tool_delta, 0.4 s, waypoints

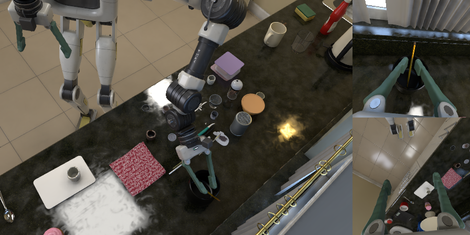R -318 733 652, 0 100 0, 100 0 -9, 124. L 216 955 313, 43 53 -74, -87 0 -50, 20. Camera 1065, 10 85 51, 99 -12 0

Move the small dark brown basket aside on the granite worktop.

R500500500 L527500442
